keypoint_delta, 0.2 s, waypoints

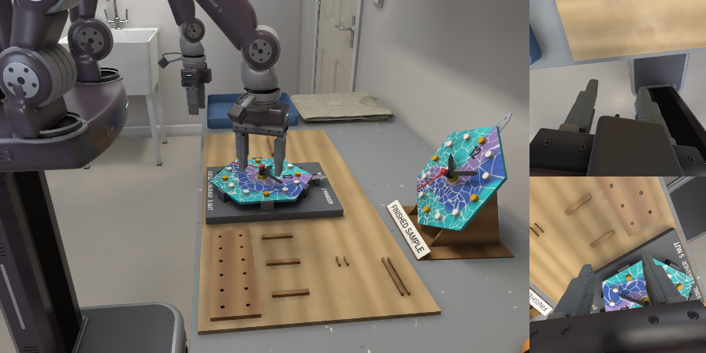R -6 360 747, 0 100 0, -96 0 26, 60. L -200 400 1229, 0 100 0, -19 0 -98, 51. Base. Camera 530, 0 46 89, 100 0 0

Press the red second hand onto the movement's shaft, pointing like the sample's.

done
